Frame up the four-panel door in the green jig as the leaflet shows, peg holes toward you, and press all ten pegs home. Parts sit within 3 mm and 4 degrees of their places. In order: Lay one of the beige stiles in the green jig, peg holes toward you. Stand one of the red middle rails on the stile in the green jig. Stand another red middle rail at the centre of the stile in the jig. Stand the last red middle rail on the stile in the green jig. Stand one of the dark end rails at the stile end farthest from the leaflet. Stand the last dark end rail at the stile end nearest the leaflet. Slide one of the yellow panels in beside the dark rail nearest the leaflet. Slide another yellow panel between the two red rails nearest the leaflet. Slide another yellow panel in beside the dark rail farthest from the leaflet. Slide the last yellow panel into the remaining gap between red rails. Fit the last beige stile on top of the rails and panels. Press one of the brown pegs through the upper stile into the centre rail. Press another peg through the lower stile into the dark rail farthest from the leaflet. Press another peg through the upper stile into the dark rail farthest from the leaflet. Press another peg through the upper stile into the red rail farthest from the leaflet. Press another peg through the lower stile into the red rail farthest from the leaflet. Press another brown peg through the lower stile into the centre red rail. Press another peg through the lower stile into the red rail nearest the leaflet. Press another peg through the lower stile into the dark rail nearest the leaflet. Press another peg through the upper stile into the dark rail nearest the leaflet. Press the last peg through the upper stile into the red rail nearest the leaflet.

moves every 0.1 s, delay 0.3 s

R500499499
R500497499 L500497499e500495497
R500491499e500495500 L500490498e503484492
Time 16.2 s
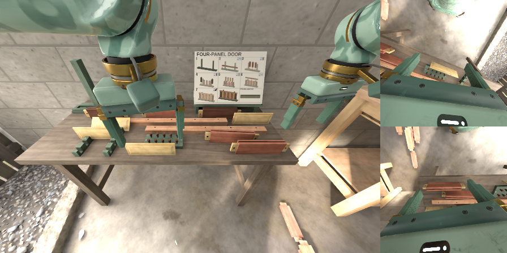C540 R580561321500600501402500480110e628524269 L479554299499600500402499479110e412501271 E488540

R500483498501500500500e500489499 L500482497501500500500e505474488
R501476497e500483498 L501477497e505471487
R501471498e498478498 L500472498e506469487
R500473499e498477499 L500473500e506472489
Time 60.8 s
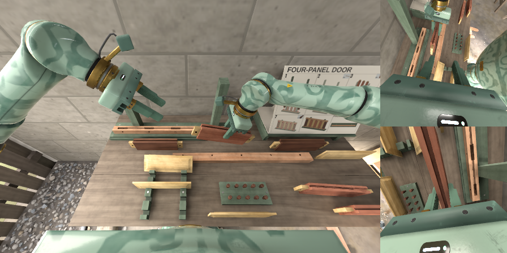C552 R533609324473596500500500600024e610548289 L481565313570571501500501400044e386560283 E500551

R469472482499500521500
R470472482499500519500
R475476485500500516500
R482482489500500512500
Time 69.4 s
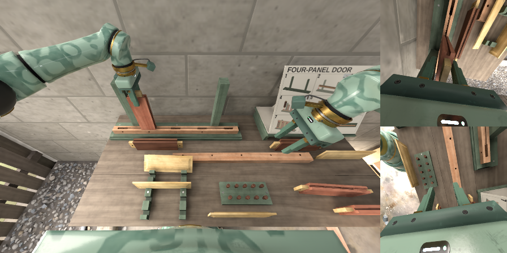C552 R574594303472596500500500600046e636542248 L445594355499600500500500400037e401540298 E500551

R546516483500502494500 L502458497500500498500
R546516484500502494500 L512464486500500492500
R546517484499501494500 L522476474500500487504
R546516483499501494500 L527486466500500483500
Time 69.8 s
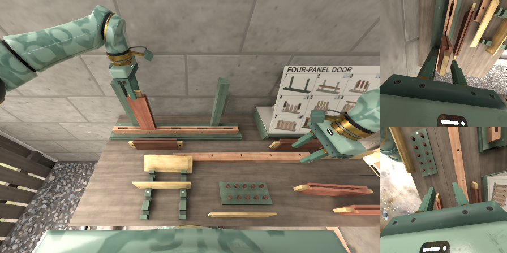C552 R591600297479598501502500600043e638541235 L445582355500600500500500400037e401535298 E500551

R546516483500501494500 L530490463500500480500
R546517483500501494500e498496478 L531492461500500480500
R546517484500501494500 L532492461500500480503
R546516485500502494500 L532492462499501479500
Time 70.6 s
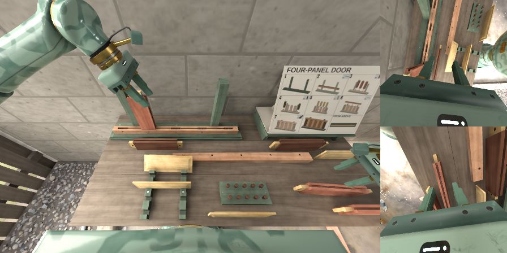C552 R630616284495600500506500600043e637536216 L469570328547588501500502400044e388544288 E500551

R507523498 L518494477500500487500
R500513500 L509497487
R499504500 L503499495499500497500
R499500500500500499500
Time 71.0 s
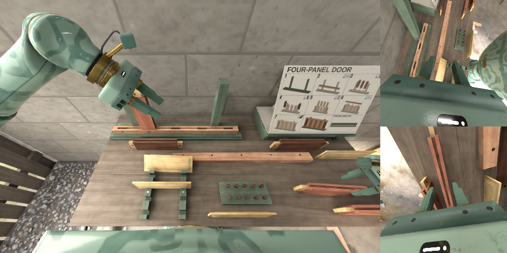C552 R641627280499600500506500600043e637536216 L480566314567574502500502400044e385555284 E500551

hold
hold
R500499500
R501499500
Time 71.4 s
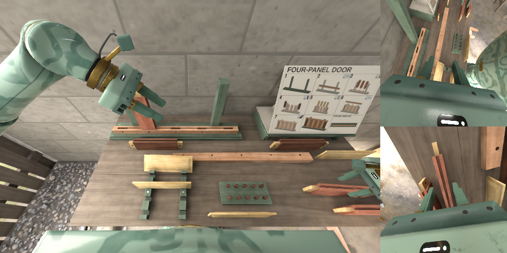C552 R641629280500600500506500600043e637537217 L481565312571571501500501400044e384557282 E500551

R507499499
R515500499
R523500498
R528500498
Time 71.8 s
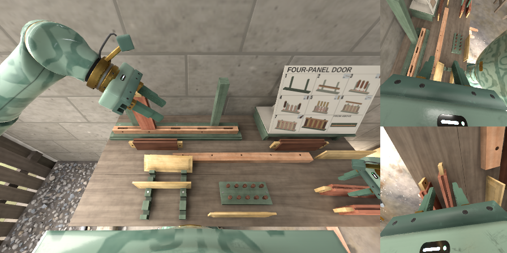C552 R641629280500600500506500600043e637537217 L481565312571571501500501400044e384557282 E500551

R531500498
R531500498
R526500498500501500500
R519500498
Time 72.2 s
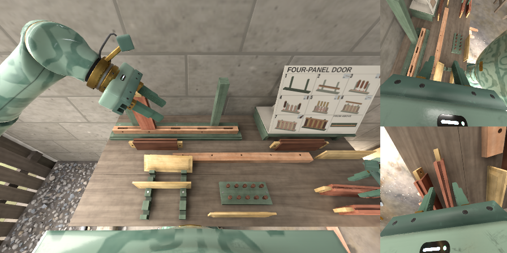C552 R651629279500600500506500600043e637537218 L481565312571571501500501400044e384557282 E500551

R510499499
R504499499
hold
hold
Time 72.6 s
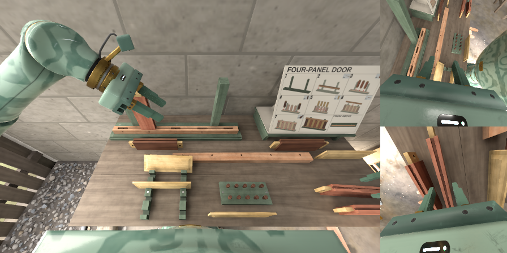C552 R661629279499600500507500600043e638537220 L481565312571571501500501400044e384557282 E500551

R500507500
R500515500
R500520499
R500522499500499500500
R500520499
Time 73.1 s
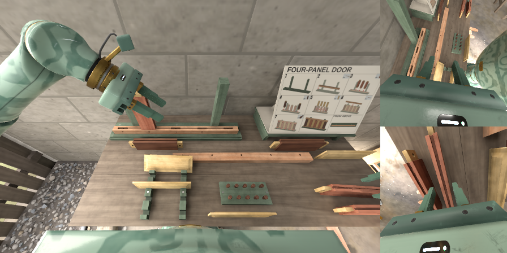C552 R662630279500600500507500600043e638538221 L481565312571571501500501400044e384557282 E500551

R500517500
R500509500
hold
hold
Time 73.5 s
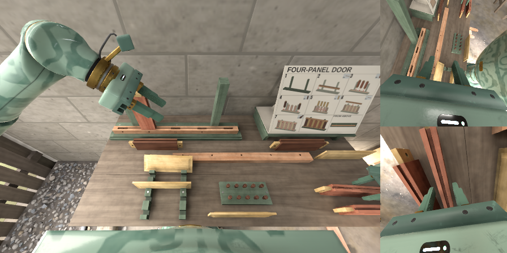C552 R662640278499600500507500600043e638541226 L481565312571571501500501400044e384557282 E500551

R500500499500500500460
R500500499500500500460
R500500499500500500474
hold
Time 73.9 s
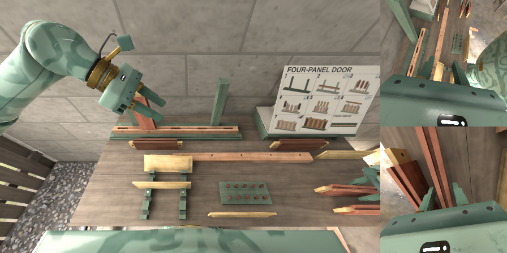C552 R662642279500600500506500600043e638541227 L481565312571571501500501400044e384557282 E500551

hold
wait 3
R500489500
R500476500e500495484
R499461500
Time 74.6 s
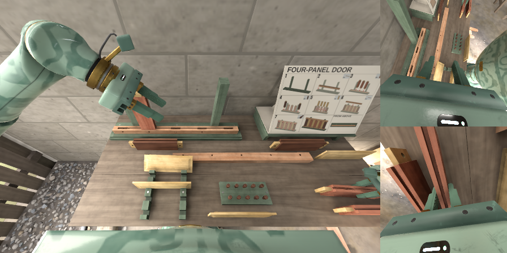C552 R662642278500600500506500600024e638541227 L481565312571571501500501400044e384557282 E500551

R495453501
R481456504500500503500
R465466508500500506500
R454478510500500507500
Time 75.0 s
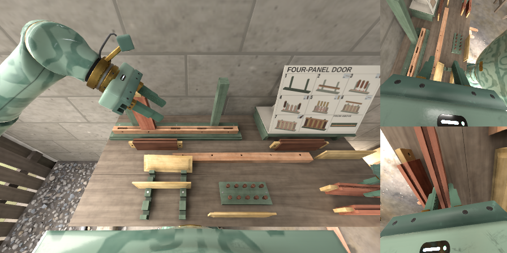C552 R661633278500600500507500600024e638539221 L481565312571571501500501400044e384557282 E500551

R448485512500499508500
R446488512501499509500e500502500
R444489512501499509500e501506504
R445489512500499509500
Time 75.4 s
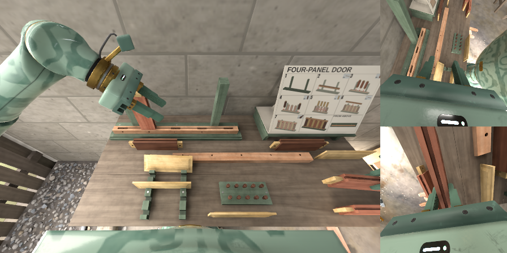C552 R649618281494600500507500600024e637535215 L481565312571571501500501400044e384557282 E500551

R445488512500499509500
R445489511500499508500
R445488511500499508500
R445488512501499509500
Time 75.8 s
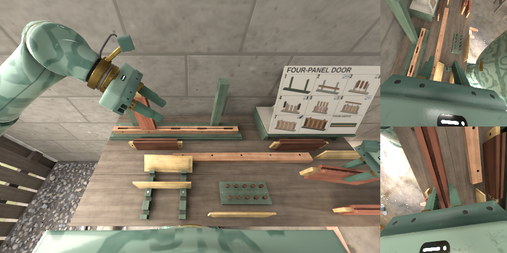C552 R626614286482598500505500600024e637537217 L481566312571571501500501400044e384557282 E500551

R445488512501500509500
R446488511500500509500
R445488511500499509500
R445488512501499509500
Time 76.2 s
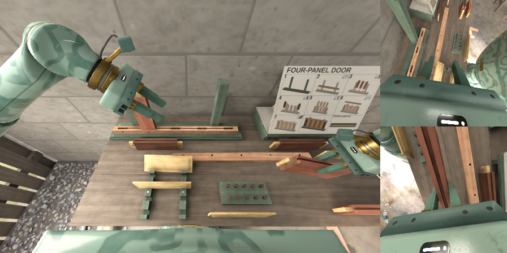C552 R603609291471596501504501600024e638538223 L481566312571571501500501400044e384557282 E500551

R445488512501499509500
R445488511500499509500
R445488511500499509500
R445487512501499509500
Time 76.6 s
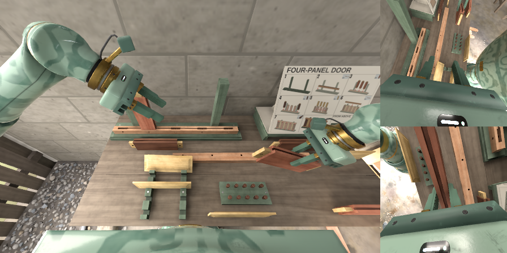C552 R581605296460592501503501600024e638541233 L481566312571571501500501400044e384557282 E500551

R445488511501500509500e489505539
R445487511501500509500e486506540
R446487512501499509500e483508540
R446487511500499509500
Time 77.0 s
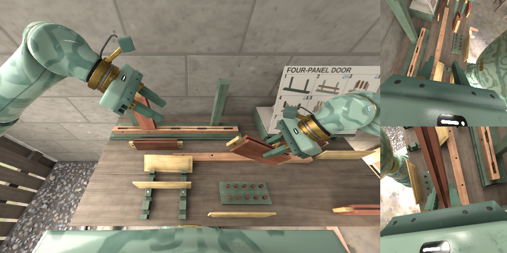C552 R558600301450586500502501600024e636545248 L481566312571571501500501400044e384557282 E500551

R445487511500500509500
R446487511501500509500
R448488511501499509500
R457490508501499507500
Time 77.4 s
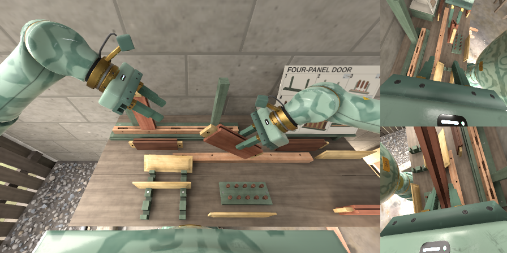C552 R535595306440580500501501600024e629547265 L481565312571571501500501400044e384557282 E500551

R468492506500500505500
R483495503500500504500
R494497501
hold
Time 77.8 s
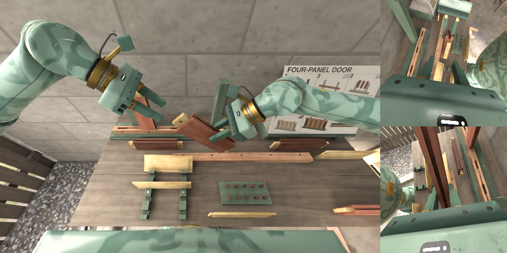C552 R514590310432573500500500600024e618551280 L482565312571571501500501400044e384557282 E500551

hold
L506504499
L513509499
L518513499499500500500
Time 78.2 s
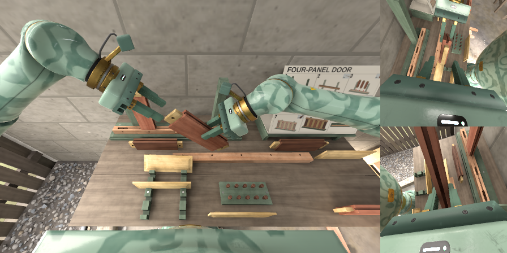C552 R510589311429571500500500600024e616552283 L481565312571571501500501400044e384557282 E500551

L519516499
L519517499
R500499499 L518518499
L516515499
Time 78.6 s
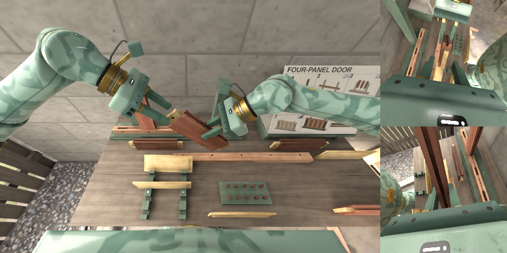C552 R510589311429571500500500600024e616552283 L486569312571571501500501400044e387559285 E500551

L512512499
L507506499
L502502499
hold
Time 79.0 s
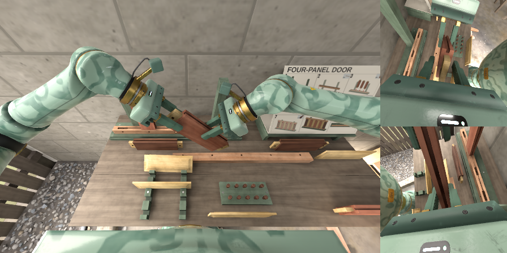C552 R510589311429571500500500600024e616552283 L494576312570571500500500400044e392564287 E500551

L499500500500500500460
L500499500500500500460
L500499499500500500460
L500499499500500500490
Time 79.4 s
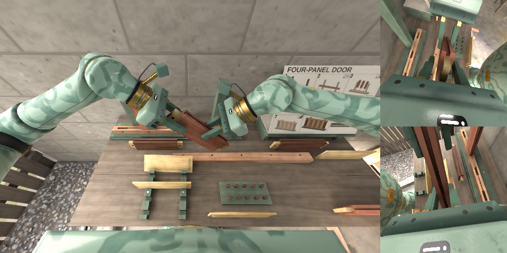C552 R510589311429571500500500600024e616552283 L496578312571571500500500400044e394565288 E500551

L500499499500500500490
L500500500500500500490
hold
hold
L500499499
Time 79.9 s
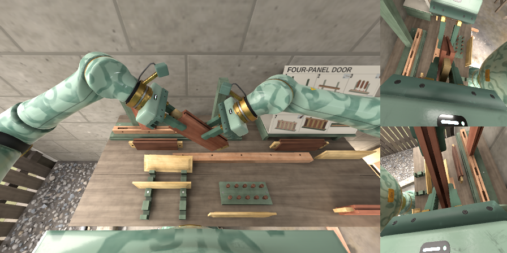C552 R510589311429571500500500600024e616552282 L496578312570571500500500400024e394565288 E500551

hold
hold
hold
R500500500500500500522
hold
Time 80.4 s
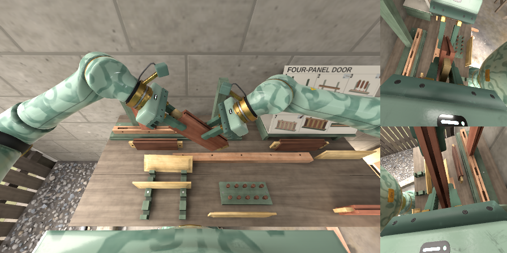C552 R510589311429571500500500600024e616552282 L496578312570571500500500400024e394565288 E500551

hold
hold
R504496499
R510489499
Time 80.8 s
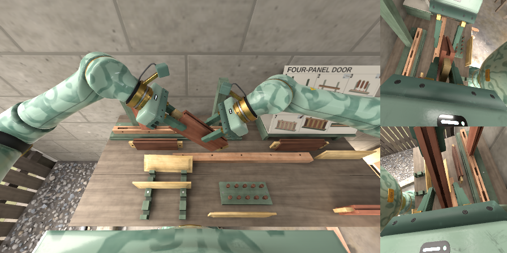C552 R510589311429571500500500600046e616552282 L496578312570571500500500400024e394565288 E500551

R521483499500500499500 L499499502501500501500
R532480498500500497500 L497500507501500504500
R542486496500500494500 L495502514500500508500
R548498494500500490500e521483473 L492503520500500512500
R550508492500500487500 L490503524500500515500
